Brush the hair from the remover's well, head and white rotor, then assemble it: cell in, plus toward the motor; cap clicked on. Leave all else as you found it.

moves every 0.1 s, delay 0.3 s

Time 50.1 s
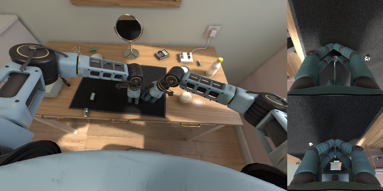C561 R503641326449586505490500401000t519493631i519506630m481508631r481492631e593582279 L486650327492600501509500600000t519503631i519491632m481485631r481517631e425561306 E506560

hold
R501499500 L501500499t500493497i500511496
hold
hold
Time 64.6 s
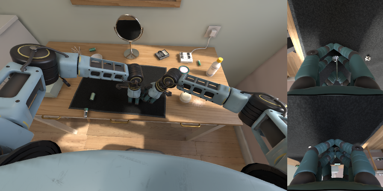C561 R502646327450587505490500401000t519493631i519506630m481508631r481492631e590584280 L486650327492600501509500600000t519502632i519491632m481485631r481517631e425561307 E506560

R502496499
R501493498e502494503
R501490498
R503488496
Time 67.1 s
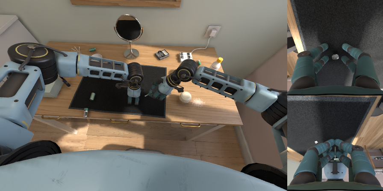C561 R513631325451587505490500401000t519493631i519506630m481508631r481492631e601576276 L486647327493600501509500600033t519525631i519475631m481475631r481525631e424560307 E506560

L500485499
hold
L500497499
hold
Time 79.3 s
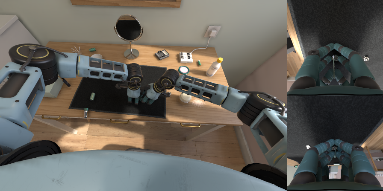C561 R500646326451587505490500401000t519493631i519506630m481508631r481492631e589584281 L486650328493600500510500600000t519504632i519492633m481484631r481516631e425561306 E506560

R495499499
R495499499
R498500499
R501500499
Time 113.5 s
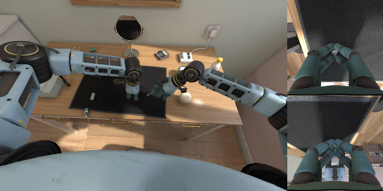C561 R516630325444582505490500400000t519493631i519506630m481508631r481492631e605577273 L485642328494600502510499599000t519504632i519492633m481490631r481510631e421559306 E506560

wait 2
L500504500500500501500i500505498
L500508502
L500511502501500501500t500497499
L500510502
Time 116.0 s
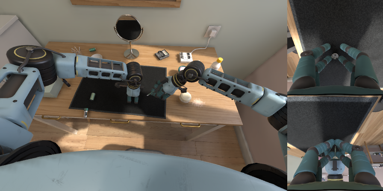C561 R516630325444582505490500400000t519493631i519506630m481508631r481492631e605577272 L486648328492600502510499600027t519522631i519479631m481481631r481519631e423562306 E506560

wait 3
L499502499t500499500i500501500
L499504499
L498506499
L499506499
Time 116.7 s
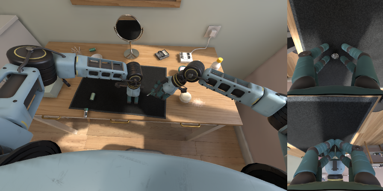C561 R516630325444582505490500400000t519493631i519506630m481508631r481492631e605577272 L486648328492600502510499600030t519523631i519477631m481478631r481522631e423562306 E506560

L499504499
Lt500495500i500505500m500506500r500495500
hold
Lt500495500i500505500m500506500r500495500
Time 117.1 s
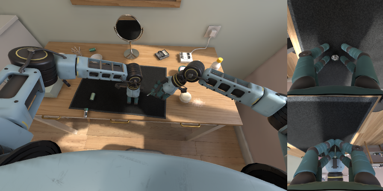C561 R516630325444582505490500400000t519493631i519506630m481508631r481492631e605577272 L485650328492600502510499600028t519522631i519478631m481478631r481522631e423563306 E506560

Lt500495500i500505500m500506500r500495500
Lt500495500i500505500m500506500r500497500
Lt500495500i500505500m500501499r500499499
Lt500495500i500505500m500500499
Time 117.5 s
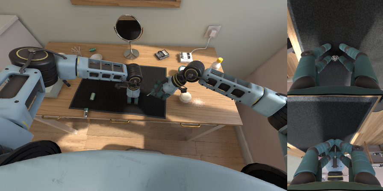C561 R516630325444582505490500400000t519493631i519506630m481508631r481492631e605577272 L485650328492600502510499600018t519517631i519483631m481483632r481518631e423563306 E506560

Lt500495500i500505500r500499499
Lt500495500i500505500
Lt500495500i500505500
Lt500495500i500505500
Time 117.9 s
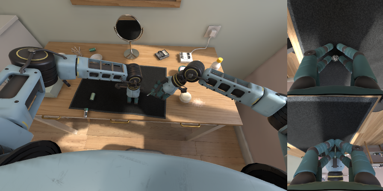C561 R516630325444582505490500400000t519493631i519506630m481508631r481492631e605577272 L485650328492600502510499600006t519510631i519489631m481483632r481518631e423563306 E506560

Lt500494500i500505500
Li500506500
Lt500495499i500507499
Lt500494497i500508496m500506498r500495498
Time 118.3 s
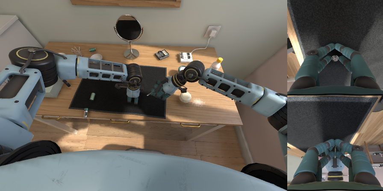C561 R516630325444582505490500400000t519493631i519506630m481508631r481492631e605577272 L485650328492600502510499600000t519506632i519492632m481483631r481518631e423563306 E506560

Lt500492496i500511494m500509497r500492497
Li500511495r500492498
hold
hold
R494504500
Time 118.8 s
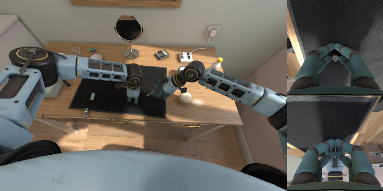C561 R516630325444582505490500400000t519493631i519506630m481508631r481492631e605577272 L485650328492600502510499600000t519504632i519492632m481484631r481517631e423563306 E506560

R487510501
R477519503 Li500511495
R471524504
R471524504
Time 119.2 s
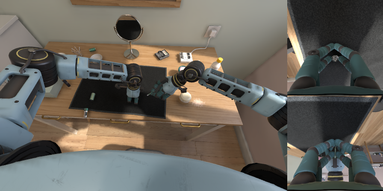C561 R515630325444582505490500400000t519493631i519506630m481508631r481492631e604577273 L485650328492600502510499600000t519504632i519492633m481484631r481517631e423563306 E506560

R476519503
R485511501
R493505500
hold
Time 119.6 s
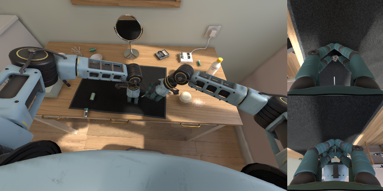C561 R506638326444582505490499400000t519493631i519506630m481508631r481492631e596582277 L485650328492600502510499600000t519504632i519492633m481484631r481517631e423563306 E506560

hold
hold
R495503497501500501500
R492508496
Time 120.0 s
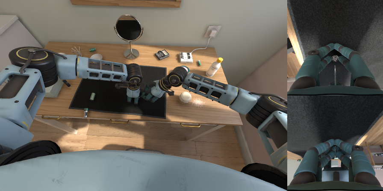C561 R504640327444582505490500400000t519493631i519506630m481508631r481492631e595583278 L485650328492600502510499600000t519504632i519492633m481484631r481517631e423563306 E506560

R492511496
R495511497
R500509498
R502507499
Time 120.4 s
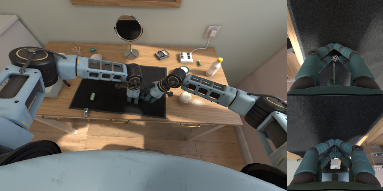C561 R501642326443582506490500400000t519493631i519506630m481508631r481492631e593584278 L485650328492600502510499600000t519504632i519492633m481484631r481517631e423563306 E506560

R500504500
R497502500
R493500500
R493500500
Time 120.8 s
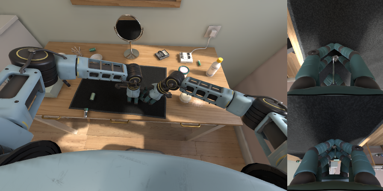C561 R502645326443582506490500400000t519493631i519506630m481508631r481492631e593585277 L485650328492600502510499600000t519504632i519492633m481484631r481517631e423563306 E506560

R497500499
R502500499
R506499498
R507499499
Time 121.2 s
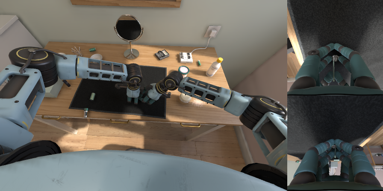C561 R500645326443582506490500400000t519493631i519506630m481508631r481492631e591585278 L485650328492600502510499600000t519504632i519492633m481484631r481517631e423563306 E506560

R503499499
R497500499
R493500499
R493500500
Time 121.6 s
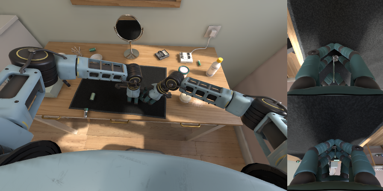C561 R502645326443582506490500400000t519493631i519506630m481508631r481492631e593585277 L485650328492600502510499600000t519504632i519492633m481484631r481517631e423563306 E506560

R497499500
R503500499
R506499498
R507500498
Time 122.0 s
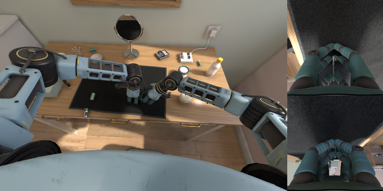C561 R500646326443582506490500400000t519493631i519506630m481508631r481492631e592586278 L485650328492600502510499600000t519504632i519492633m481484631r481517631e423563306 E506560

R503499499
R497499499
R493499500
R493500500
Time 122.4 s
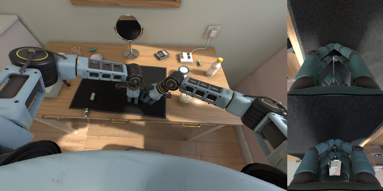C561 R502646326443582506490500400000t519493631i519506630m481508631r481492631e593585277 L485650328492600502510499600000t519504632i519492633m481484631r481517631e423563306 E506560

R497500500
R503500499
R506499498
R507499498
